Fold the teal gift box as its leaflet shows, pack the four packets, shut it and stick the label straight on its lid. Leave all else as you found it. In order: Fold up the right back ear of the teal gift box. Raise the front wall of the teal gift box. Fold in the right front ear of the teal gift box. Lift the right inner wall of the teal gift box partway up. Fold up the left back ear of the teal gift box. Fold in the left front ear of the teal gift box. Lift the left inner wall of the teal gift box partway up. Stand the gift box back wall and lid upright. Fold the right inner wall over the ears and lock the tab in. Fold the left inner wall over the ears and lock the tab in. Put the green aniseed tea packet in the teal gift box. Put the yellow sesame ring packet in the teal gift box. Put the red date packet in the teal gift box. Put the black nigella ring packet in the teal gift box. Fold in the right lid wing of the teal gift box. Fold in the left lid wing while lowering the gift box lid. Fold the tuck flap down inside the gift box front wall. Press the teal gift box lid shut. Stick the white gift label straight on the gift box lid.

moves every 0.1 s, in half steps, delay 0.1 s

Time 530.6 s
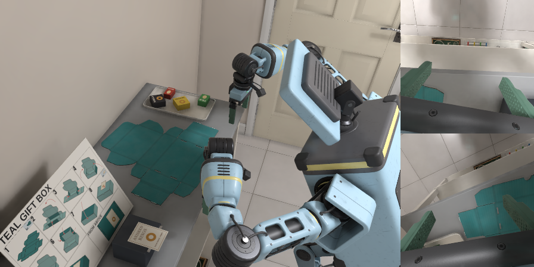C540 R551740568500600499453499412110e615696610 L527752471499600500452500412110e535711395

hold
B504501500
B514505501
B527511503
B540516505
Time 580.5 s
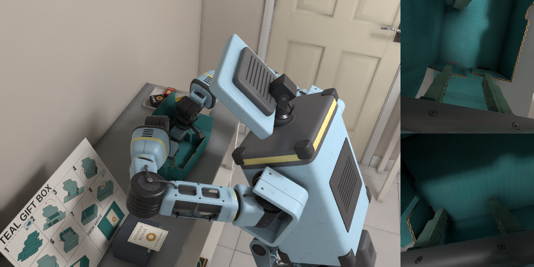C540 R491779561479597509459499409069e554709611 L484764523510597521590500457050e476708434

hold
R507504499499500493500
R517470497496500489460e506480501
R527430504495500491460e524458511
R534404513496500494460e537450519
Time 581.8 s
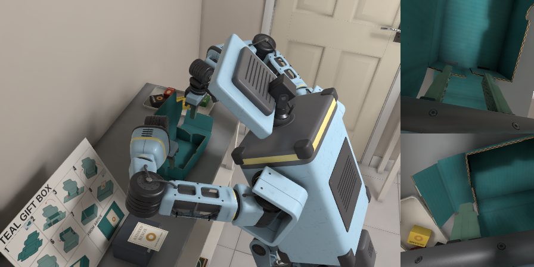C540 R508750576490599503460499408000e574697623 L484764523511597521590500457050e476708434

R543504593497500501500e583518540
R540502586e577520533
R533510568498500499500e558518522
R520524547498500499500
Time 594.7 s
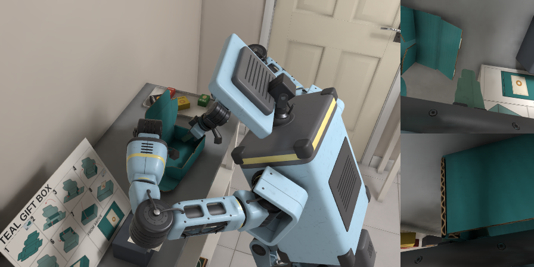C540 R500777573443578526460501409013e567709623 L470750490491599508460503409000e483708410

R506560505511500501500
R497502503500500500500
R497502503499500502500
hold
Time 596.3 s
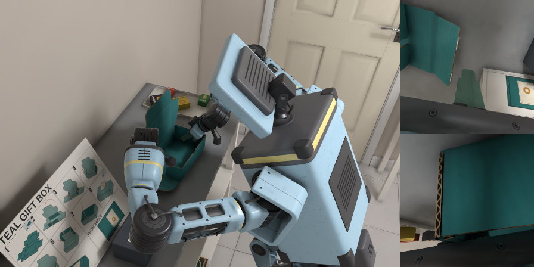C540 R499776574443577529460504408013e566709622 L468760491493599509460506409000e482713410

L502560501503500497510
L506528511505500498500
L511504523508500497520
L514474533511500496500
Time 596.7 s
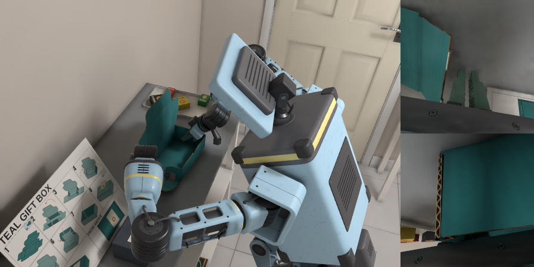C540 R499776574443577528460504408013e566708622 L469775492495599513460510409010e482719408

L515450535514500493520
L519444546519500491500
L525456560522500490511e493486519
L531470571522500490500
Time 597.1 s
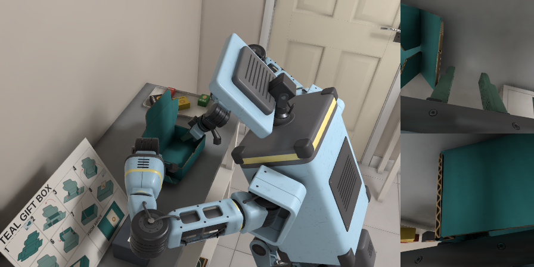C540 R499776574443577528460504408013e566708622 L472766500499597524461522411040e481718410

L532480574519500491500
L527492565516498494500
L519500550512498499497
L514504542506498505500
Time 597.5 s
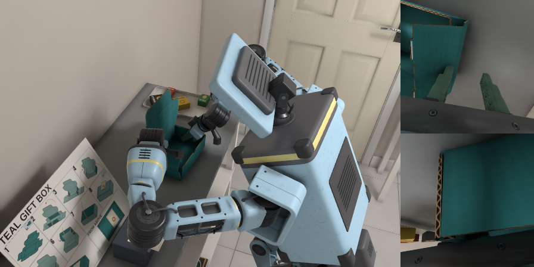C540 R499776574443577528460504408013e566708622 L479761515505592538463537415045e479717417

L511508538503496508494
L509512537500494513500
L508516535498494519500e492486541
L505522528495494526500
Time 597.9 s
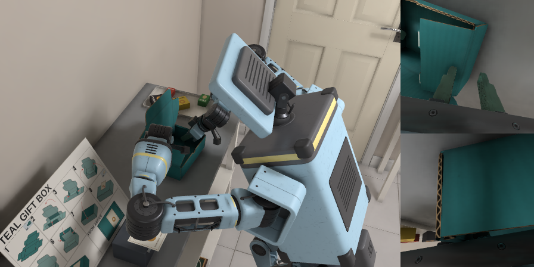C540 R499776574443577529460504409014e566708622 L481761523498591541463537415036e477717424

L495526520490492531500
L490526513489492534500
L488526508486494535497
L488526503486494535500
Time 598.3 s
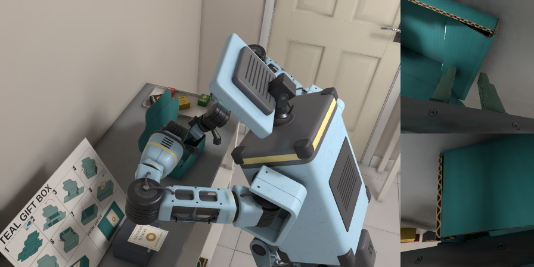C540 R499776574443577529460504409014e566709622 L481766528476590535461524411036e475713434

L488528503488496536500
L488530503490498535496e500498548
L487530500493498530500e500500539
L488522497498498523500
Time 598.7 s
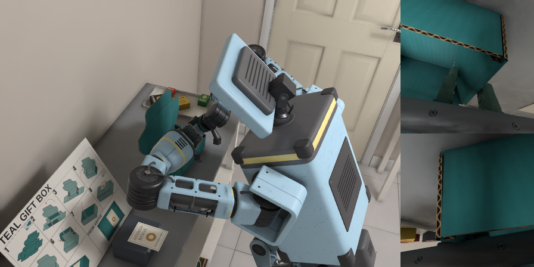C540 R499776574443577529460504409014e566709622 L479771529451583526460505409030e475712445

L490510493502500514479
L492502490501500507500
L489504486
L492506494
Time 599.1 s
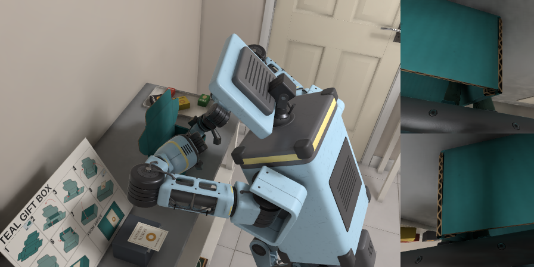C540 R499776574443577529460504409014e566709622 L477773528441577527460501409011e475713447

hold
hold
L494512495
L494520495
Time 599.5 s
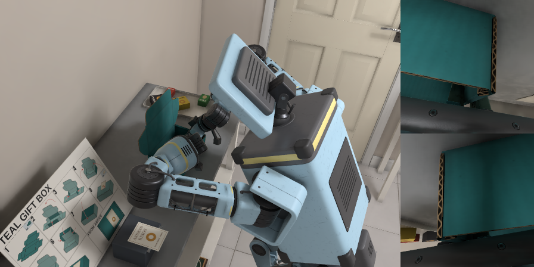C540 R499776574443577528460504409014e566709622 L477773528441576527459501409009e475713446

L495526496
L495530496
L495532496
L494534495
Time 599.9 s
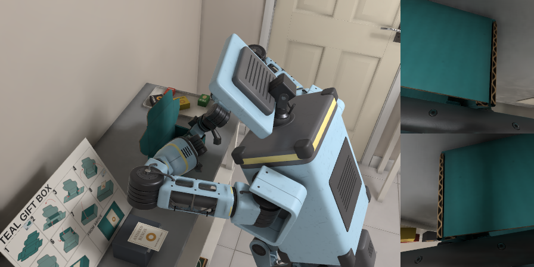C540 R499776574443577528460504409013e566709622 L477775528441576527459501409010e475715446

L494534495
hold
hold
hold
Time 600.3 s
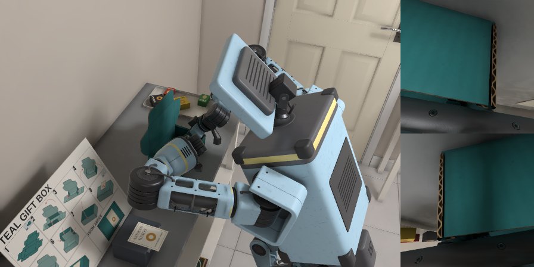C540 R499776574443577528460504409013e566709622 L477776528443578526459501409010e475715446

hold
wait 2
R497502501500500504496
R497500501497500505500
R497500501497500505500
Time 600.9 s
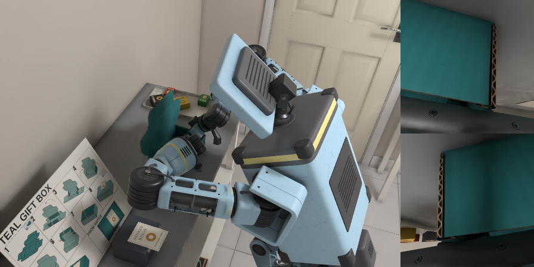C540 R499776574443577528460504409013e567709622 L477776528443578526459501409010e475715446

R497504501497498505497
R497510501
R497516501
R499524502
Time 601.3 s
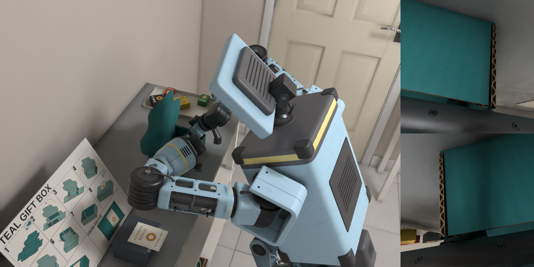C540 R499776574441576526459500409009e568710623 L477776528443578526459501409010e475715446

R498528504
R498532504
R500534504
hold
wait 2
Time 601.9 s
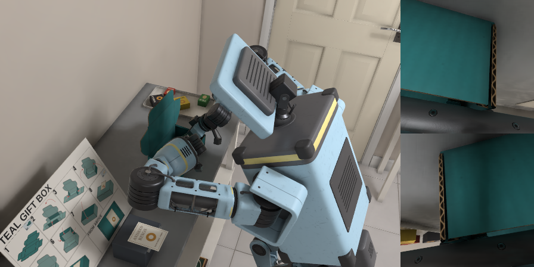C540 R499776574441576526459500409009e568710624 L477776528443578526459501409010e475715446

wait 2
R498524504502498501521
R499514502
R499506502
R497494501501498503500
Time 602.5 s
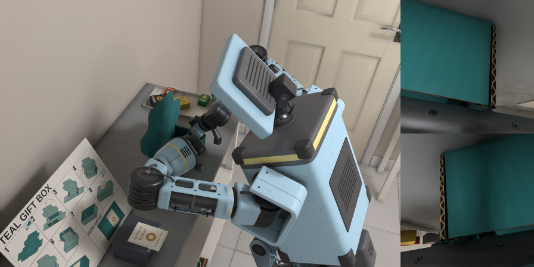C540 R499776574442577526459500409030e568710624 L477776528443578526459501409010e475715446

R500480500499500497500
R501464498496500489500
R503444497491500481500e513452495
R507428494488500474540
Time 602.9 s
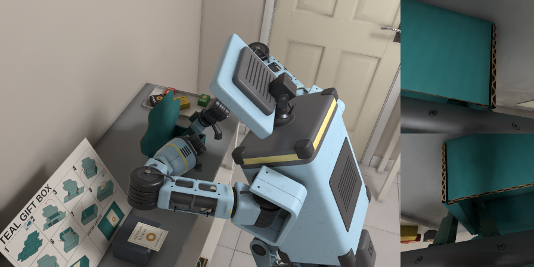C540 R500771574447581524459501409030e569707624 L477776528443578526459501409010e475715446

R510436498489500477540
R514456508491498481540
R520474524493498486531
R526488543494500489500
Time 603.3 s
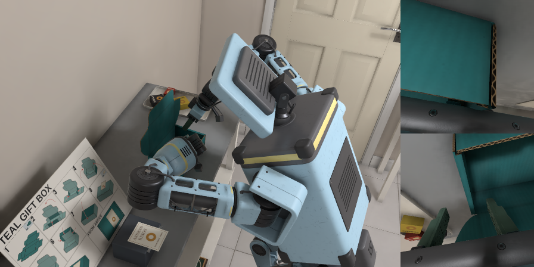C540 R503758575460590518460500408069e573698624 L477776528443578526459501409010e475715446

R537498563495498491500
R547502579497498492500e585512539
R550504587497498492500
R548504588497496492500
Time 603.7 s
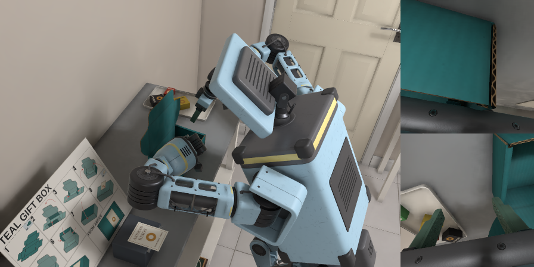C540 R513757590466593514461500408078e587700631 L477776528443578526459501409010e475715446

R539508593499496493500
R533510596498498495500
R524512597499498497500e563526511
R517514598499496497500e552520506
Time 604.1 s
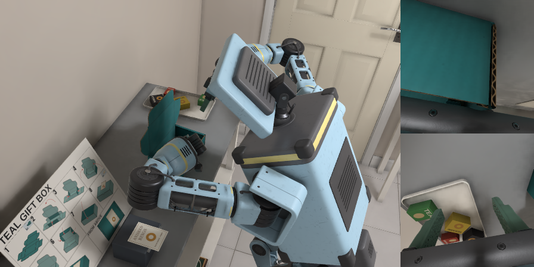C540 R521758611469594512464500407078e606707637 L477776528443578526459501409010e475715446

R509516601501496498500e542518504
R504516601501496498500
R503514589500496500500
R502512573
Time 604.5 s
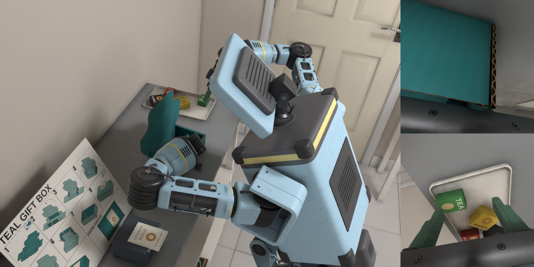C540 R523761632470595510467500406078e616711638 L477776528443578526459501409010e475715446

R500508542503498499500
hold
R497502501500500500500
hold
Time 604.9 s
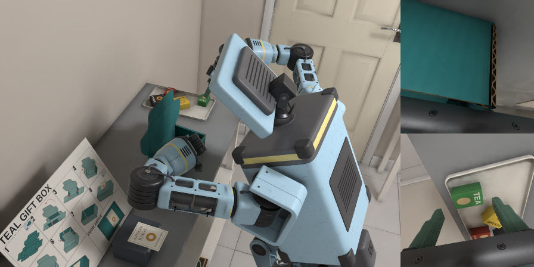C540 R524762640470595511469501405078e618713638 L477776528443578526459501409010e475715446

hold
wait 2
R493502501
R493504501
hold
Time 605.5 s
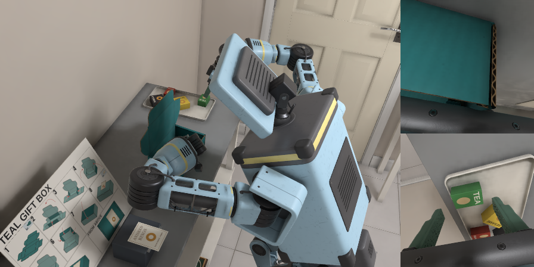C540 R524762640469595510468500405078e617713638 L477776528443578526459501409010e475715446

R496502500
hold
hold
R487528505499502497500 L495520497499498506520
R476554509499504497500 L496512498
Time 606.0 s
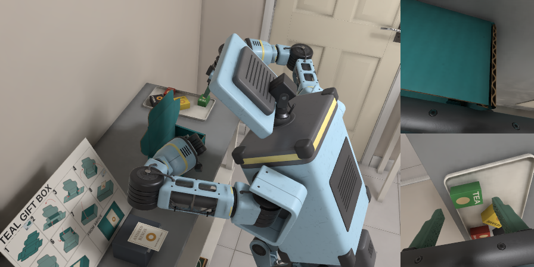C540 R523763640469595510468500405078e617713638 L477776527443578526459501409010e475715446

R476558509 L497502501500498504500e499494506
R483546508500500500497e482506501 L500490500501498503500
R492526503e489496499 L503472499498498495500
R496506500500500500497e492490498 L504452500493500486500
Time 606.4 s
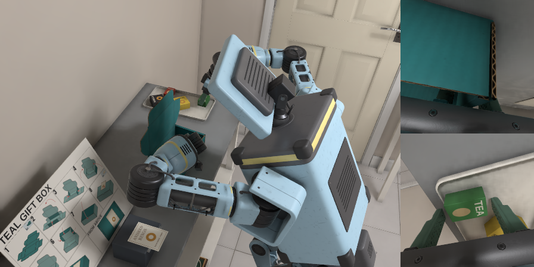C540 R519774642471595510467500406075e612716639 L478774527444579524460500408030e475713447

Re500500500 L508440497490500478500
R500498500500500500497 L511426496490500473500
L508438486493498472500
R500500500500500500497 L504456473497496472500
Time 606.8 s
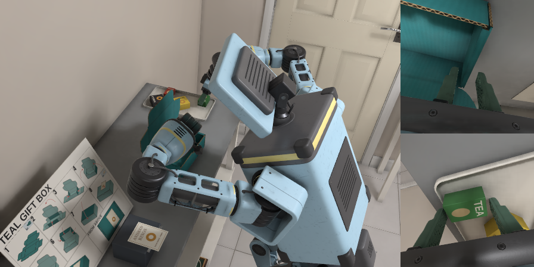C540 R519774642471595510467500406069e611715639 L480760526459589519460501408030e476705444

L499474455503492470500
R500500500500500500497 L496482441507490470500
L496486432508490468500
R500500500500500500497 L497488435507488470500
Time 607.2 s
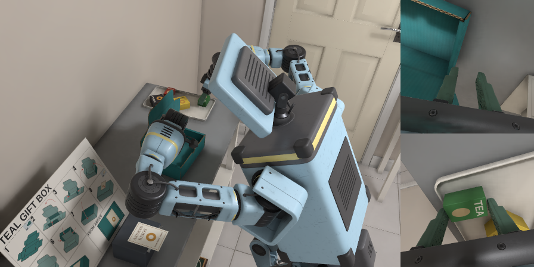C540 R518774642471595510467500406063e612715639 L480754515478596520467512406030e477705431

L497488444508488473500
R500502500500500500497 L496490456508492477500
L498496475504496486500
hold
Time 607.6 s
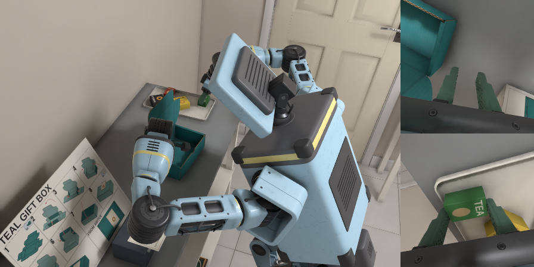C540 R518774641471595510467500406059e612715639 L479752504495597525477523405030e481710415

hold
L499500502
hold
hold
L500500500
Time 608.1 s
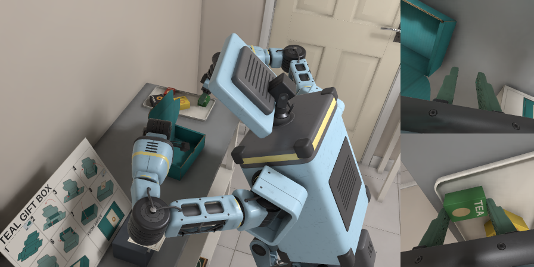C540 R518774641471595510467500406059e612715639 L479752504496597525477523405030e481710414

L503500499
hold
L500500500
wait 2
R507472499
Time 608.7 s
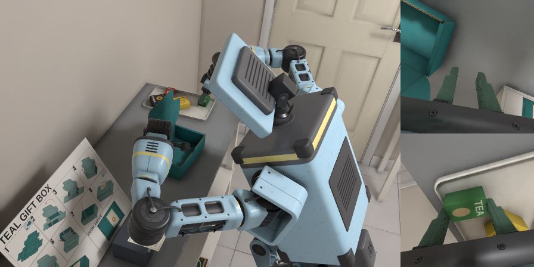C540 R519774641471595510467500406059e612715639 L479752504496597525477523405030e481710414

R513442495
R511436485
R508450473500502500500
R502466453
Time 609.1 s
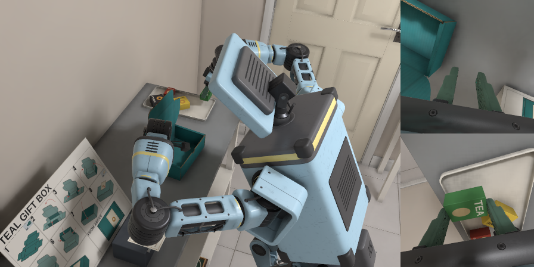C540 R521764639471595510467500406059e614713638 L479751504496597525477523405030e481710414

R498478433500502500500
R495482414500504500500e482478496
R497480402e472472494
R494482398500502500500e459476492
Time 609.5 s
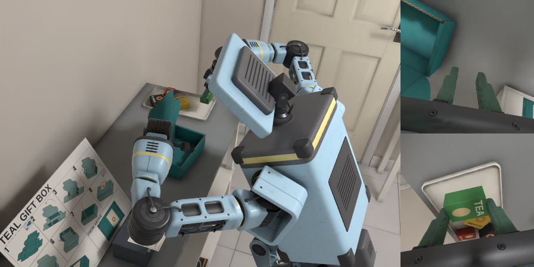C540 R521758623471595511464500407059e612709638 L479752504496597525477523405030e481710414

R488486402500502500500e450476490
R481492403498504499500e440470486
R474492402
R470494403
